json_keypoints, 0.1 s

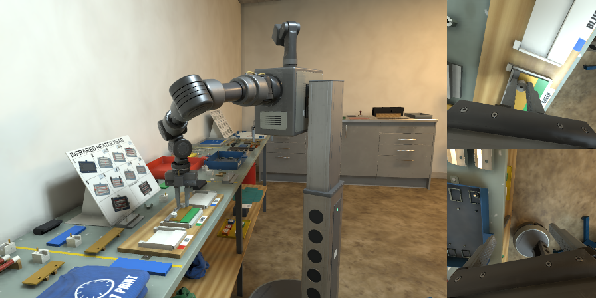R 411 -443 148, 0 0 -100, -75 -66 0, 110. L 249 513 58, 0 0 -100, -88 -47 0, 20. Base. Camera -497 1322 461, 56 -81 -18, -83 -56 -2
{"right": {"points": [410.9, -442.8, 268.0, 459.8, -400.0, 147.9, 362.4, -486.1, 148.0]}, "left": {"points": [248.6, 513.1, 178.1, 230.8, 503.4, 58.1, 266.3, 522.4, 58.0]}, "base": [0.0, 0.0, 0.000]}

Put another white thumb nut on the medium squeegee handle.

{"right": {"points": [411.1, -443.1, 267.7, 459.9, -400.3, 147.7, 362.5, -486.5, 147.8]}, "left": {"points": [248.9, 513.3, 178.0, 231.7, 513.2, 58.1, 265.8, 513.0, 58.0]}, "base": [0.1, 0.0, 0.000]}
